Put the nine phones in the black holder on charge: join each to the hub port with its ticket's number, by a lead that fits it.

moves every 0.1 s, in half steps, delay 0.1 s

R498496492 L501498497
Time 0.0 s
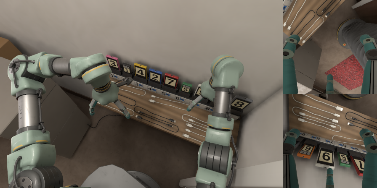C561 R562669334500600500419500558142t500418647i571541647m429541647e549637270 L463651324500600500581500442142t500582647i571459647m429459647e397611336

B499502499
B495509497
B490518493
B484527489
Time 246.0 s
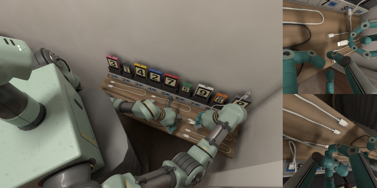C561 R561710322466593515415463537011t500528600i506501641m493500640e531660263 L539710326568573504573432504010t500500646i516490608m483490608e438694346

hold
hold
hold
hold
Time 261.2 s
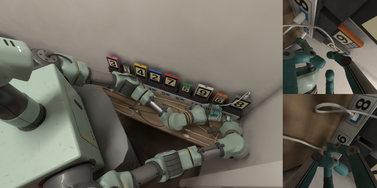C561 R603716327530569566536428560012t500528601i506497639m493497639e517672271 L585693335596507527477463590010t500500646i516490608m483490608e474670359

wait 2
R499494512
R500494513
R500494518
R502494523
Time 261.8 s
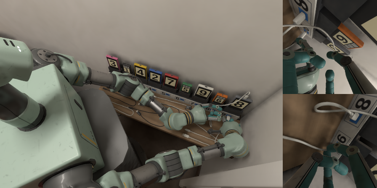C561 R603716327530570565536428560012t500528601i506497639m493496638e517671271 L585693335596507527477463590010t500500646i516490608m483490608e474670359

R504492527
R506490530
R506490535
R506490535
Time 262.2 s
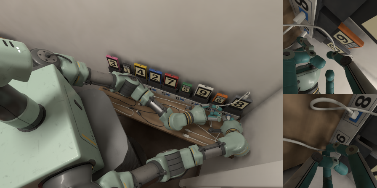C561 R604716329529570565536429560015t500528601i506494638m493493637e519670272 L585693335596507527477463590010t500500646i516490608m483490608e474670359

R506490535t500500498
R508490534t500500497
Rm506506501
R504492527i493508500
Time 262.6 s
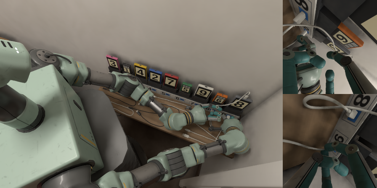C561 R605716330529570565536429560019t500528599i507490636m493489634e520668272 L585693334596507527477463590010t500500646i516490608m483490608e474670359

R500494518
R495496509
R491498500
R488500494t500500502m505507502
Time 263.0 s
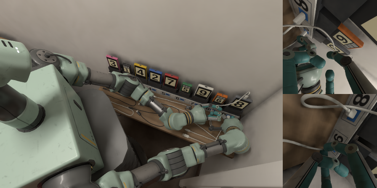C561 R604716330529570565536429560019t500528598i507490636m494489634e520669272 L585693335596507527477463590010t500500646i516490608m483490608e474670359

R488500494t500500503i493508500 L496496502
R491500495i492505499m506504500
R492500497t500500498i492504497m506502498
Ri491503496m507501497
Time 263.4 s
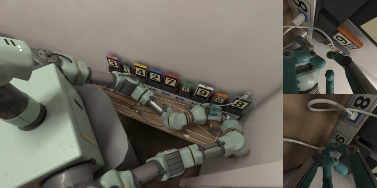C561 R604716329530569566536428560014t500528601i507494639m493493637e518671271 L585693335596507527477463590010t500500646i516490608m483490608e474670359

Ri490502496
hold
hold
R496496502t500500501i509505505m491505505
Rt500500502i507504502m493504502
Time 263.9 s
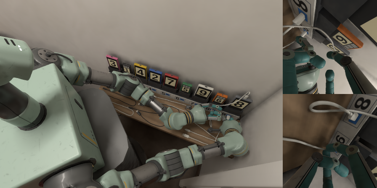C561 R603717329530569566536428559014t500528598i507496639m493495638e518671271 L585693335596507527477463590010t500500646i516490608m483490608e474670359

Ri506503500m494503501
Rt500500502i506503499m493504501
Ri508509504m491510505
Rt500500498i506510505m495510505
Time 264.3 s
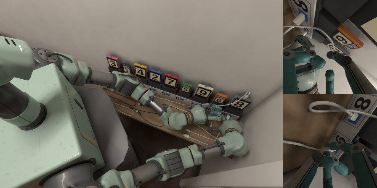C561 R603717329530569566536428559024t500528601i516501641m483501641e518671271 L585693335596507527477463590010t500500646i516490608m483490608e474670359

Ri502508504m499507504
Ri500505503m501504503
Rm500503502
Rt500500501m500502502
hold
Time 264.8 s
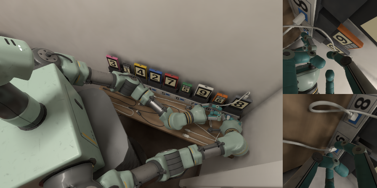C561 R603717329530569566536428559031t500528599i518510646m481510647e518671271 L585693335596507527477463590010t500500646i516490608m483490608e474670359

hold
R496492497t500500502
R496484495
R493472490t500501503
R491460486
R490458485t500500501
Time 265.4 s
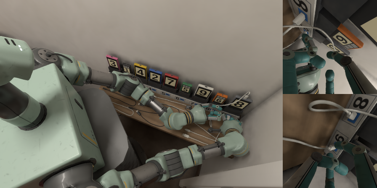C561 R603714328530569566536428559031t500528602i518510646m481510647e517672271 L585693335596507527477463590010t500500646i516490608m483490608e474670359

R491464486
R494474492
hold
hold
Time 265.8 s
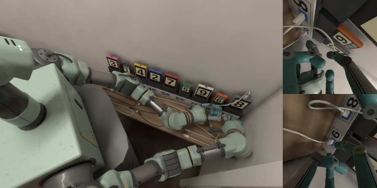C561 R602709326530569566536428559031t500528603i518510646m482510647e516672271 L585693335596507527477463590010t500500646i516490608m483490608e474670359

hold
hold
R496496500
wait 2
L495498503501500502500
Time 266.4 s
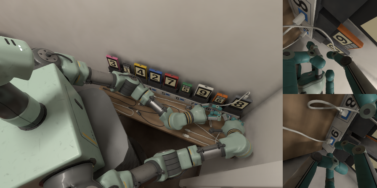C561 R602709326530569566536428559031t500528603i518510646m482510647e516673271 L585693335596507527477463590010t500500646i516490608m483490608e474670359

L493502503504498505500
L487506506509498509500
L482512509511496514500
L477514511516496519500e488510503
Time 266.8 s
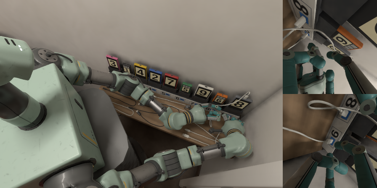C561 R602709326530569566536428559031t500528603i518510646m482510647e516673271 L584695336595510529478459588010t500500646i516490608m483490608e473671360

L472520511519496526500e485512505
L466524512524498531500e481516507
R497496499 L462528514528500535500e478516510
L458530514530504539500e475516512
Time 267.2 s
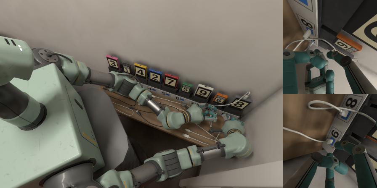C561 R602709326530569566536428559031t500528603i518510646m482510647e516673271 L579699338592522532484445582010t500500646i516490608m483490608e470673361

L452530512532508542500e473516513
L448530507533514546500e471516514
L444530505534518548500e469516515
L443530501534524548500e469518515
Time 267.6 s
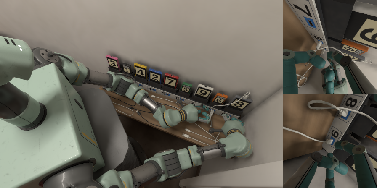C561 R602709326530569566536428559031t500528603i518510646m482510647e516672271 L572705340587538532505430571010t500500646i516490608m483490608e465676363

L441528497534530548500e469518515
L439524494533536546500e468516516
L440518491532540544500e469514515
L439514489531542541500e469514515
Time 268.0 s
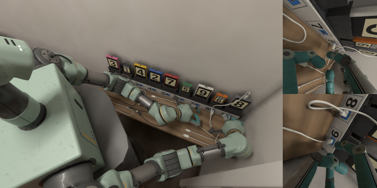C561 R602709326530569566536428559031t500528603i518510646m482510647e516672271 L562710339580555526536423553010t500500646i516490608m483490608e459679366

L443512488529544537500e471512514
L445508487525544533500e472512511
L449504487522544527500e475510512
L455500484520542524500e478508510
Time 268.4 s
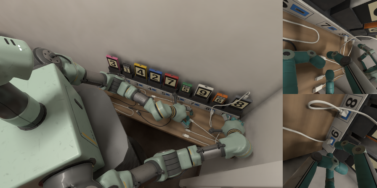C561 R602709326530569566536428559031t500528603i518510646m482510647e516672271 L553712336573567516561426530010t500500646i516490608m483490608e454682368

L461498488518536518500e482506509
L466498490514532515500e486504507
L474498492510524511500e489502505
L481496493508518507500e494502505
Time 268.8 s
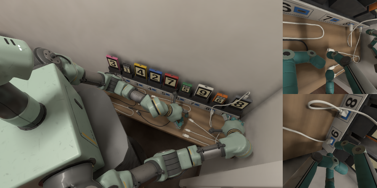C561 R602709326530569566536428559031t500528603i518510646m482510647e516672271 L547713334569572508571431512010t500500646i516490608m483490608e450683369

hold
L493496499
hold
hold
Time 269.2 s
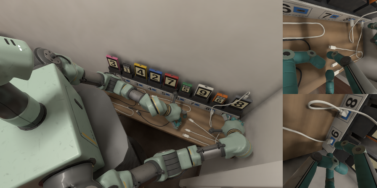C561 R602709326530569566536428559031t500528603i518510646m482510647e516673271 L546713334568573507573432507010t500500646i516490608m483490608e450683370

hold
hold
hold
L499498498
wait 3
R494494501499496498500 L497498499
R489488501497490499500
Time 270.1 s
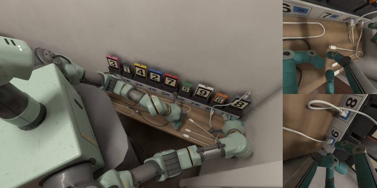C561 R602709326530569566536428559031t500528603i518510646m482510647e516673271 L546713334568573507573432507010t500500646i516490608m483490608e450683369

R482482500494480496500
R476476501491470495500
R468472502490462494500e520480504
R464468504488456494500
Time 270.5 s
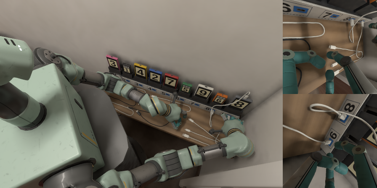C561 R599707326523571566527430565031t500528603i518510646m482510647e517671271 L546713334568573507573432507010t500500646i516490608m483490608e450683369

R461466503488454494500
R461464503488452494500
R461466503488454494500
R461466503488454494500
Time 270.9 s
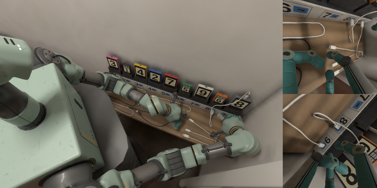C561 R593702327509575566507434574031t500528603i518510646m482510647e520668272 L546713334568573507573432507010t500500646i516490608m483490608e450683369

R462466505488454494500
R461466506488452493500
R461470506488452493500
R460476504488452493500
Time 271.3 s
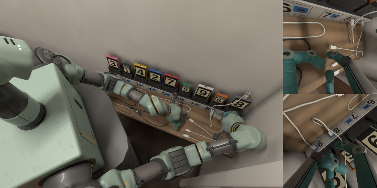C561 R587697328495579561485439578031t500528603i518510646m482510647e523664273 L546713334568573507573432507010t500500646i516490608m483490608e450683369

R460490504488452494500
R460504504488454494500
R460520504487454495500
R461528506487454495500
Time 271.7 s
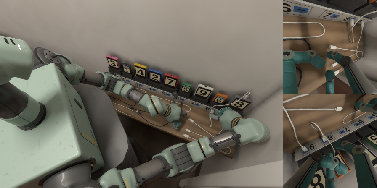C561 R581697328483583553463445575031t500528603i518510646m482510647e525661275 L546713334568573507573432507010t500500646i516490608m483490608e450683369

R461532506488452494500
R458534505488452494500
R460534504488452493500
R460534504488454493500
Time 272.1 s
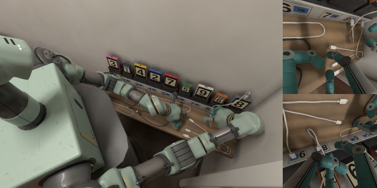C561 R575703329473587541442451565031t500528603i518510646m482510647e526659277 L546713334568573507573432507010t500500646i516490608m483490608e450683369

R460534504488454493500
R458536505488454493500
R460534504488456494500
R462530505490460494500
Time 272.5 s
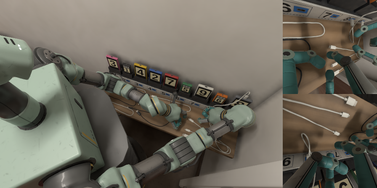C561 R568709330468591527425458551031t500528603i518510646m482510647e525657280 L546713334568573507573432507010t500500646i516490608m483490608e450683369

R470522503491468495500
R476514501494476496500
R484506499
hold
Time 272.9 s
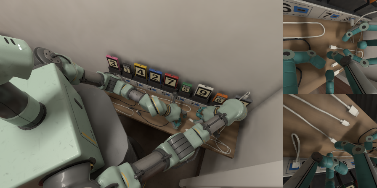C561 R564714330466593516416462539031t500528603i518510646m482510647e524656282 L546713334568573507573432507010t500500646i516490608m483490608e450683369

hold
hold
hold
hold
hold
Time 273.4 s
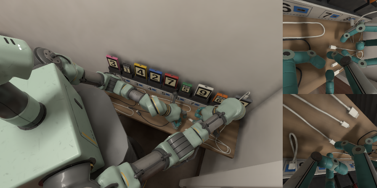C561 R564714330466593516415462538031t500528603i518510646m482510647e524657282 L546713334568573507573432507010t500500646i516490608m483490608e450683369

R494494496
hold
hold
hold
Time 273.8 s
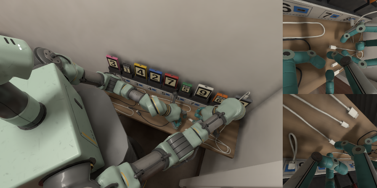C561 R564714330466593516415462538031t500528603i518510646m482510647e524657282 L546713334568573507573432507010t500500646i516490608m483490608e450683369

hold
R496500495501504502500 L502500499500502500500
R495504494502510504500 L508504498
R494510492504520509500 L516510501500506500500
R492514488508528512500 L525516501500508500500
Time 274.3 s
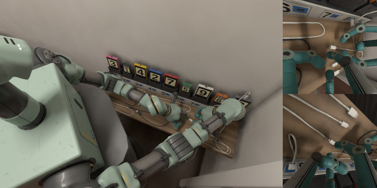C561 R563714330465592517417461540031t500528603i518510646m482510647e524658281 L547714334568573506573432507010t500500646i516490608m483490608e451682370

R491520486509532514500 L528522502499510498500
R492522488509532514500 L528524502499508498500
R494520492507524510500 L519522502500506500500
R495516494 L512518503500504500500
